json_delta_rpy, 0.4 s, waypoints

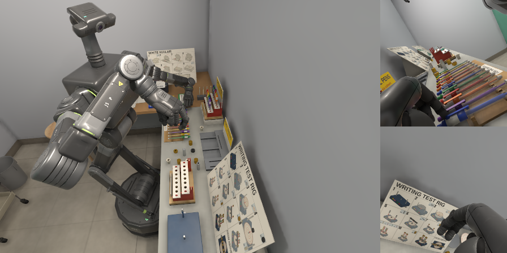R 397 -221 488, 0 0 -100, 100 1 0, 43, tips 15 18 124, 24 76 126, 6 76 126, -10 40 66, -21 39 59. L 223 445 28, -3 -53 -85, -27 82 -50, 2, tips 15 -34 125, 16 -60 125, 6 -44 73, -10 -40 65, -22 -39 59. Base. Camera 599 -689 928, -21 71 -67, 97 25 -4

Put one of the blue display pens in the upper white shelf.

{"right": {"position": {"x": -0.2, "y": 0.0, "z": 0.1}, "thumb": {"thumb_x": 0.2, "thumb_y": 0.0, "thumb_z": 0.0}, "ring": {"ring_x": 0.0, "ring_y": 0.0, "ring_z": -0.2}, "little": {"little_x": 0.3, "little_y": 0.0, "little_z": 0.1}}, "left": {"position": {"x": -14.4, "y": -6.9, "z": 46.4}, "rotation": {"roll": 15.5, "pitch": 4.0, "yaw": -6.6}, "grip": 0.00, "thumb": {"thumb_x": 0.6, "thumb_y": -3.1, "thumb_z": -0.9}, "index": {"index_x": -0.1, "index_y": 1.9, "index_z": 0.0}, "middle": {"middle_x": -0.1, "middle_y": 0.4, "middle_z": 0.4}, "ring": {"ring_x": 0.0, "ring_y": 0.0, "ring_z": 0.2}, "little": {"little_x": 0.7, "little_y": 0.0, "little_z": 0.1}}, "base": {"forward": -0.2, "left": -0.1, "turn_left": 0.0}}
